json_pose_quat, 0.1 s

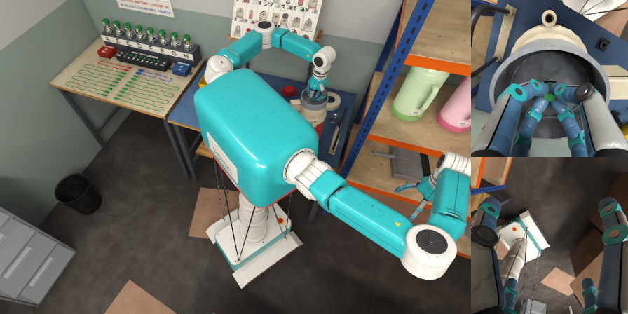R 335 -504 1105, 1 -2 -100, -96 -30 0, 126, tips 0 -72 124, 72 0 123, 0 73 123, -73 0 123. L 418 88 1067, -1 0 -100, -97 -25 1, 8, tips 0 10 123, 10 0 123, 0 -11 123, -11 0 123. Base. Camera -360 -549 2019, 27 50 -82, 83 -55 -6
{"right": {"position": [0.335, -0.504, 1.105], "rotation": [0.005, 0.805, -0.593, 0.009], "gripper": 0.126, "thumb": [0.000, -0.072, 0.124], "index": [0.072, 0.000, 0.123], "middle": [0.000, 0.073, 0.123], "ring": [-0.073, 0.000, 0.123]}, "left": {"position": [0.418, 0.088, 1.067], "rotation": [0.002, 0.792, -0.611, -0.005], "gripper": 0.008, "thumb": [0.000, 0.010, 0.123], "index": [0.010, 0.000, 0.123], "middle": [0.000, -0.011, 0.123], "ring": [-0.011, 0.000, 0.123]}, "base": [0.000, 0.000, 0.000]}

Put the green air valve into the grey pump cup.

{"right": {"rotation": [0.005, 0.805, -0.593, 0.008], "index": [0.073, 0.000, 0.123], "middle": [0.000, 0.073, 0.124]}, "left": {"position": [0.418, 0.087, 1.063], "gripper": 0.000, "thumb": [0.000, 0.006, 0.121], "index": [0.005, 0.001, 0.121], "middle": [-0.001, -0.005, 0.120], "ring": [-0.005, 0.001, 0.120]}}
